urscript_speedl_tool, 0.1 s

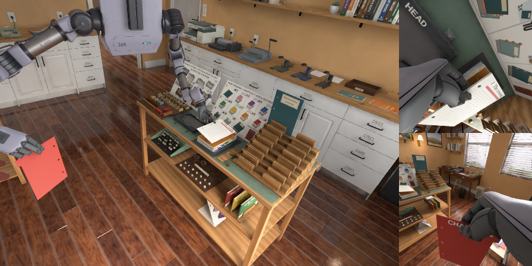R -529 560 648, 33 85 41, 90 -15 -40, 0, tips 15 40 124, 21 52 126, 5 51 125, -12 43 55, -28 40 51. L 161 782 1274, 67 21 -72, 15 -98 -15, 0, tips 15 -42 124, 21 -54 125, 5 -54 125, -12 -43 56, -28 -40 50. Base. Camera 867, 5 56 82, 100 -8 0

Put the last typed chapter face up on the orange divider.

speedl(in_tool([0.000, 0.000, 0.000, 0.00, 0.00, 0.00]), a=5) # right
rq_move(255) # right
set_thumb([0.000, 0.000, 0.000]) # right
set_index([0.000, 0.000, 0.000]) # right
set_middle([0.000, 0.000, 0.000]) # right
set_ring([0.000, 0.000, 0.000]) # right
set_little([0.000, 0.000, 0.000]) # right
speedl(in_tool([0.011, -0.046, 0.000, 0.14, 0.10, 0.11]), a=5) # left
rq_move(255) # left
set_thumb([0.000, 0.000, 0.000]) # left
set_index([0.000, 0.000, 0.000]) # left
set_middle([0.000, 0.000, 0.000]) # left
set_ring([0.000, 0.000, 0.000]) # left
set_little([0.000, 0.000, 0.000]) # left
set_base([0.000, 0.000, 0.00])
